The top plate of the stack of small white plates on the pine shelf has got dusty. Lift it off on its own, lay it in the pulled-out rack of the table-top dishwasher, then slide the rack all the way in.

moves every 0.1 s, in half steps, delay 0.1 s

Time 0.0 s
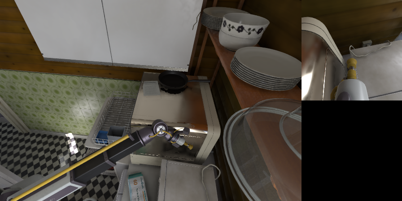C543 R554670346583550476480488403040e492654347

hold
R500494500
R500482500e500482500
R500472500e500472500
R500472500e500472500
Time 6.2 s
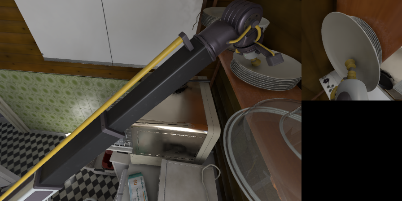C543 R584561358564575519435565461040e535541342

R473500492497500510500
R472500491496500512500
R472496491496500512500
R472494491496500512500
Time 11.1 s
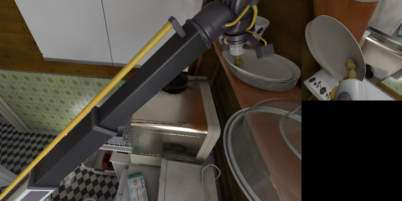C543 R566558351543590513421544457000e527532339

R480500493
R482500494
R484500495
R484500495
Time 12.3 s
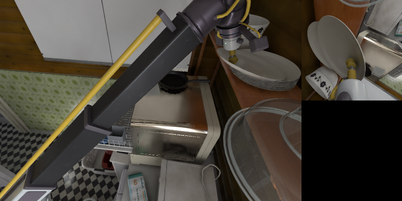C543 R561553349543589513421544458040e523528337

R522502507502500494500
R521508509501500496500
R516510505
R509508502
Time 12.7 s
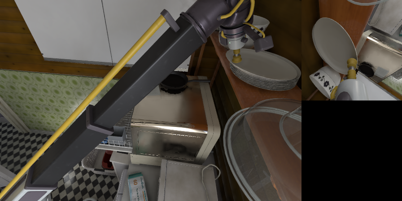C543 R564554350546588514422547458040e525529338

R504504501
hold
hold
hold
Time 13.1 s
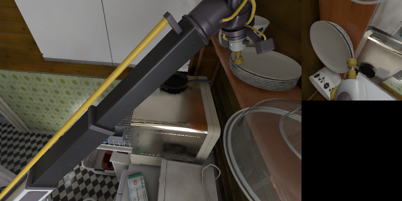C543 R566555351546588514423548458040e526530339

R512500504502500494500
R528500509504500488500
R539500515506500482500
R544498515506500479500
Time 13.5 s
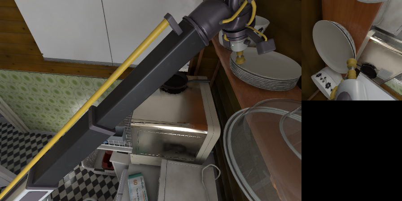C543 R569555352550585515425551459040e527531339

R542496514506500479500
R542496514507500480500
R539500515506500482500
R536502512505498484500
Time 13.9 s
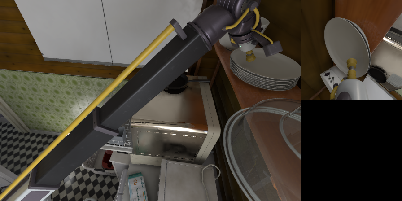C543 R578554355562576519433563462040e530534340

R532506511504498485500
R530510510503500490500
R527516511502500494500
R524518508
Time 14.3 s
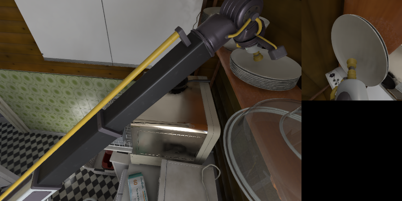C543 R585556357569569521440571463040e533538341

R516520505
R512518504
R508516503
R504512501
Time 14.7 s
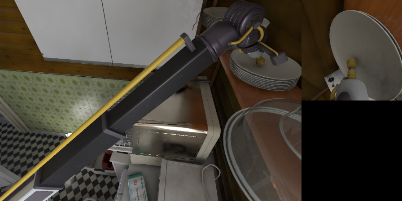C543 R589560359570568522441572463040e537542343

R501508498
R500504500499500502500
hold
hold
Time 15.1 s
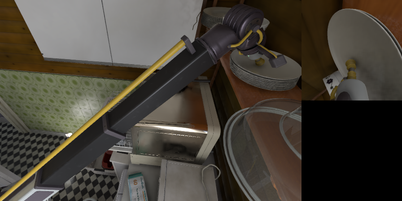C543 R589561359569569522441571463040e537544343

R494506498500500503500
R488508496499500504500
R485506494500502507500
R482504494498502509500
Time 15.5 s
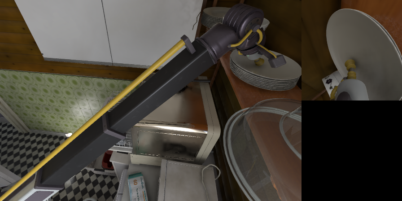C543 R588561359568570521439570463040e536543342

R479502491497500510500
R474502491497500510500
R473502492496500512500
R475502493496500512500
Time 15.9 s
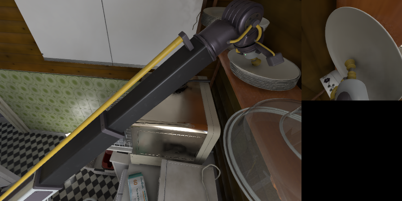C543 R584561357564574520435566462040e535541342

R473500492496500512500
R472500491496500512500
R472500491496500512500
R473500492497500510500
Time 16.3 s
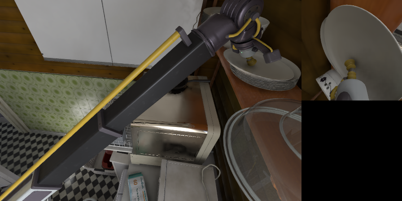C543 R578560356557581518429558460040e532537341

R473500492497500510500
R473500492497500510460
R476500492497500510500
R478502493498500509500
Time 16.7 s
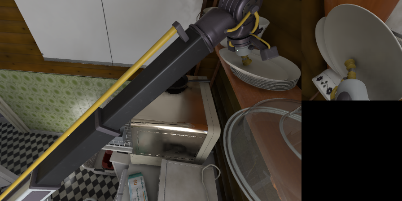C543 R574559354552584516426553459040e531535341

R480504493498500509500
R484506495497500508500
R491504498
hold
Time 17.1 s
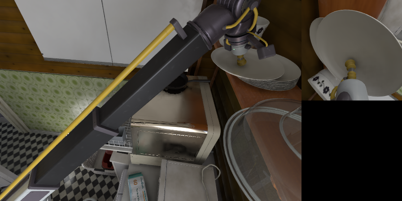C543 R569559353546588514423548458000e529533340

hold
hold
R498504499502500501500
R497504498500500503500
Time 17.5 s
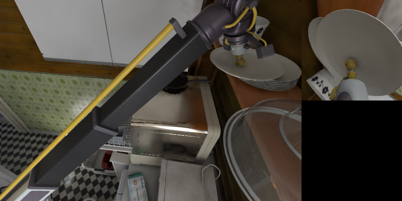C543 R569559353546588514423548458000e529533340

R497506498
R498506499499500504500
R498506499
R498508499
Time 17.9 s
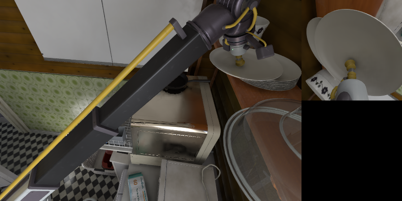C543 R569559353544588514422546458000e530533340

hold
R500508500499500502500
R500504500
hold
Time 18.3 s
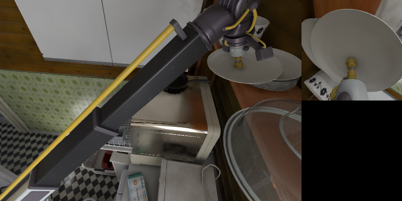C543 R568560353543589514421545457000e530534340

hold
hold
R490492497
R477484497
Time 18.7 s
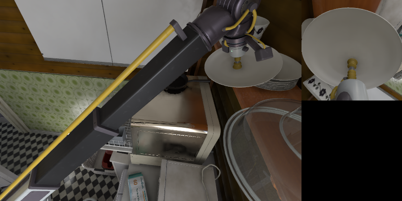C543 R568560353543589514421545457000e530534340

R457478500500498500500
R441474508
R421482521497494500500
R409494531497492500500
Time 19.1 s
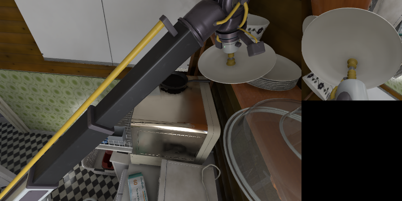C543 R560557353543589514422544457000e522531340

R401510541499490502500
R402524543499490502500
R408540545499490502500
R411550548499488504500
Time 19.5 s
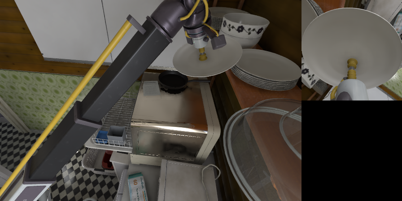C543 R538560362541590516425543450000e500536349

R415554546499488504500
R419558544499488502500
R421562545499488502500
R421566545499488502500
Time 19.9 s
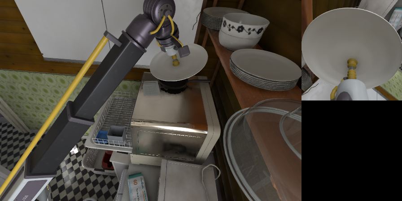C543 R520572372538591518428541443000e484548356

R422566546500488503500
R425566546500488503500
R425568546498488503500
R426568544498488503500
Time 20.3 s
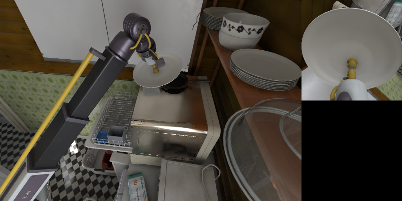C543 R504587382534592521433539437000e470562363

R425570546499486502500
R428570546499486502500
R431572545499488502500
R431572545500488503500
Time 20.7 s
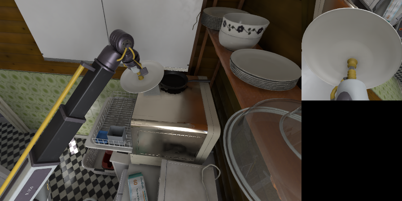C543 R490600390531592522438537431000e460573369

R431572545500486503500
R432576546498486503500
R435578546498486503500
R436578544498486503500
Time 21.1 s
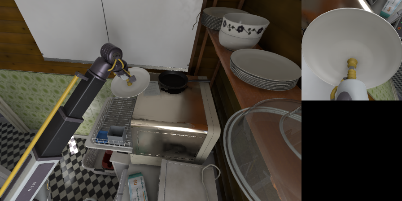C543 R474619402527593523445535424000e445592378

R439580544498488503500
R442580546499488502500
R445584546498488503500
R449584544498488503500
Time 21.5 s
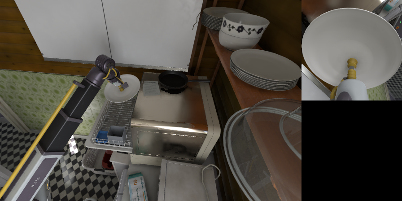C543 R461637412523594524452532418000e435608385

R456588545498488503500
R465594543498490503500
R479596541496492505500
R490598540496494505500
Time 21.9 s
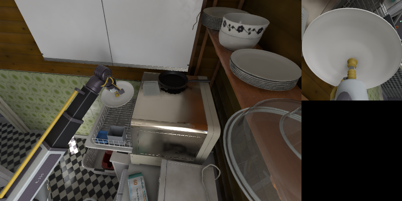C543 R452657421518595523458529414000e430625393

R503600540496496505500
R509600537496498505500
R515602534495498506500
R516602532495498506500
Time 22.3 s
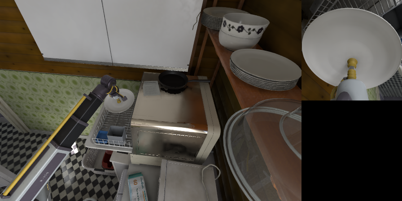C543 R453679429514597521459525412000e433644402

R510604533495498506500
R500602533492498507500
R490596530492496507500
R482586527492496507500
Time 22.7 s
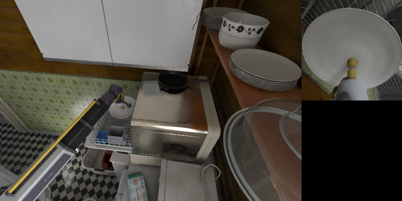C543 R454699436509598517459519411000e436658408

R480572520494496505500
R482558514495496504500
R488544509496498502500
R492534504496498502500
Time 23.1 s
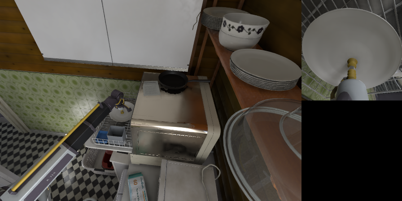C543 R451716441505599512461513409000e435672414

R496526502498498503500
R497520500498500503500
R500510500
hold
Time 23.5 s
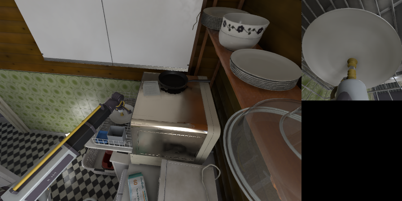C543 R450722441503600509462509408000e435678416

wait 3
R498500499
R498504499
R500508500
R501508498
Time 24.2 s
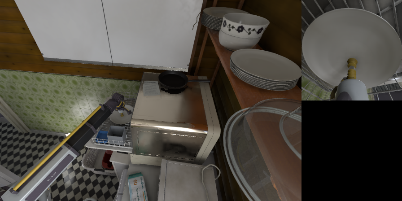C543 R449723441503600509462509408000e435679416

R501508498
R500510500
R500510500
R500498500
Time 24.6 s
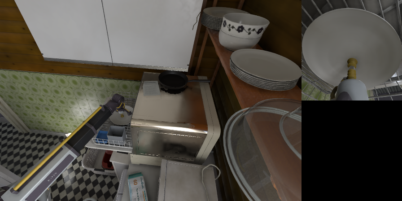C543 R450726441503600509462509408000e435681416

hold
hold
hold
hold
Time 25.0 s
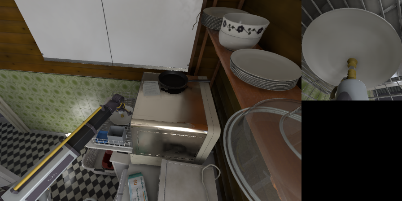C543 R450726441503600509462509408000e435681416

hold
R500500500
R500504500500500500530
R500506500
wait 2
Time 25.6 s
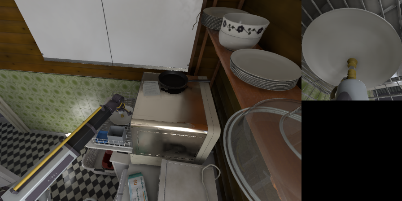C543 R450726441503600509462509408040e435681416

hold
hold
R497486500499500494500
R493472500498498489500
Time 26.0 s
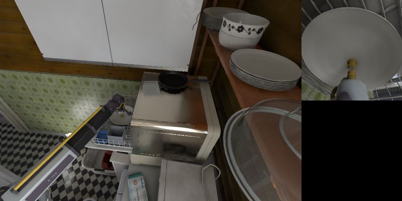C543 R450725441504600509462509408040e434681416

R477456500497498480500
R459446501498496473500
R438440503498494466500
R423442502498490463500
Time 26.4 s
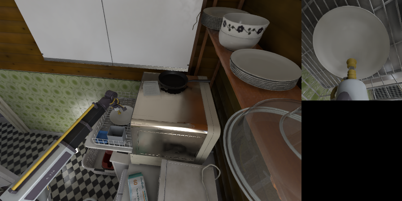C543 R441715442522597507467515407040e419673416

R415446503496488462500
R415454503498490463500
R414466505501490463500
R415482503501488463500
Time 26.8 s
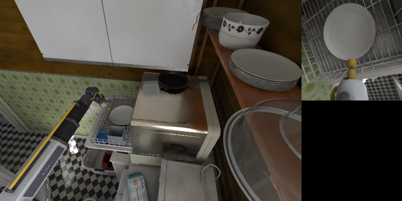C543 R423705442548587509480521404040e392668415

R429506501501490463500
R442528501502492461500
R464544501502496464500
R485550496504500465500
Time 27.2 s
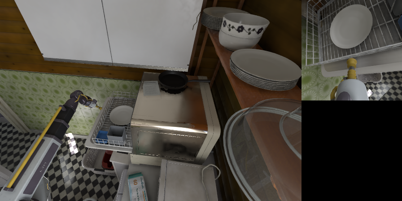C543 R411708443567573513491525404040e376675412

R505540496503502470500
R518526496503504477500
R528512496501504488500
R534504495499502494500
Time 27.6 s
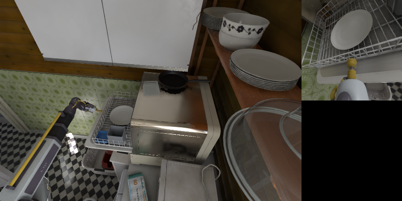C543 R413716442581558512494529404040e371690411

R534500495
R534500495
R542500494
R555500494
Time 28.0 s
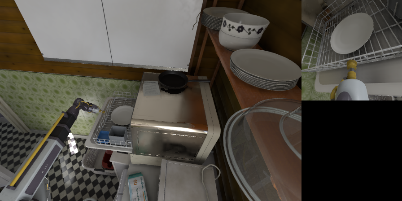C543 R419716441581557512495528404040e374690411

R568500494
R576500492
R580500490
R581500489
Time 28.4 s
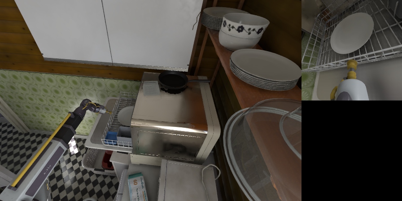C543 R433716440581557512494528404040e385690410

R581500489
R580500490
R579500492
R580500490
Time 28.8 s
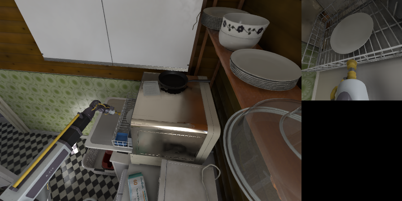C543 R450716438581557512494528404040e400690409

R578500489
R578500489
R572500492
R563500493
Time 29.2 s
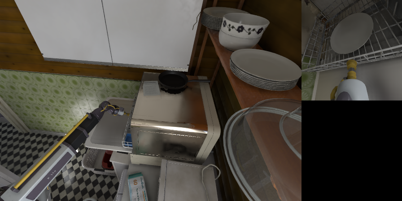C543 R466716436581557512494528404040e414690408

R555500494
R544500495
R535500497
R528500496
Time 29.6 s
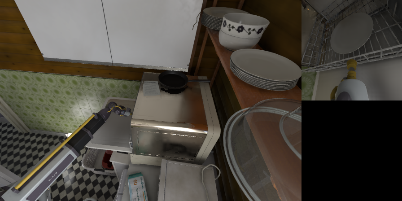C543 R477716434581557512494528404040e425690407

R522500497
R517500498
R511500498
hold
